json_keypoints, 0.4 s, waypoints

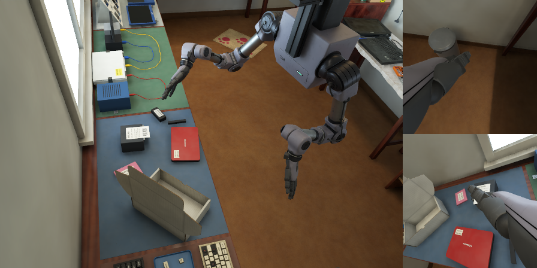R 515 -213 1010, 4 87 -49, 91 -23 -35, 29, tips 57 103 74, 30 141 101, 5 153 102, -20 145 97, -44 120 88. L 323 324 864, 49 -36 -79, 24 -82 52, 29, tips 55 -104 74, 30 -143 97, 5 -153 102, -20 -144 97, -44 -120 88. Base. Camera 1035 782 1989, -36 -56 -75, -88 47 7
{"right": {"points": [511.1, -317.5, 1069.0, 493.4, -207.4, 1018.4, 537.6, -218.9, 1001.5], "thumb": [57.2, 103.2, 74.5], "index": [29.9, 140.6, 100.5], "middle": [5.0, 153.3, 101.9], "ring": [-20.1, 144.8, 97.3], "little": [-43.7, 119.8, 88.4]}, "left": {"points": [263.7, 367.2, 959.6, 328.8, 304.3, 877.2, 316.9, 344.6, 851.6], "thumb": [55.0, -103.9, 74.3], "index": [30.3, -143.0, 97.4], "middle": [5.0, -153.2, 102.0], "ring": [-20.1, -144.4, 97.2], "little": [-43.8, -120.0, 88.2]}, "base": [0.0, 0.0, 0.000]}

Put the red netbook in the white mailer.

{"right": {"points": [494.9, -308.5, 1042.4, 501.2, -188.9, 1017.5, 535.4, -206.4, 988.4], "thumb": [56.0, 104.1, 74.6], "index": [29.9, 143.3, 96.8], "middle": [5.0, 152.5, 102.5], "ring": [-20.2, 144.2, 97.6], "little": [-44.3, 122.0, 85.3]}, "left": {"points": [377.9, 293.4, 975.9, 417.1, 191.6, 920.2, 418.7, 224.7, 883.0], "index": [30.1, -142.0, 98.1], "middle": [5.0, -153.2, 102.4], "ring": [-20.3, -144.4, 97.1], "little": [-43.8, -122.1, 85.1]}, "base": [0.0, -0.1, 0.000]}
